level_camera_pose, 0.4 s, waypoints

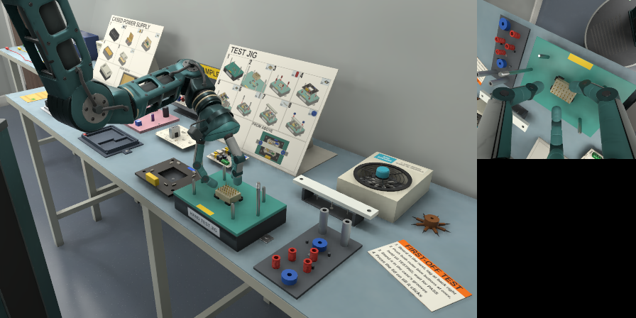R -27 464 796, 21 94 -28, -57 35 74, 49, tips 0 -33 152, 28 16 152, -29 16 152. Base. Camera 567, 0 46 89, 100 1 0
R493616449521594472443535574049t500500500i500500500m500500500 B500500500

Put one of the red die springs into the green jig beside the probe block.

R494608448520594473444534576029t500509500i491495500m508495500
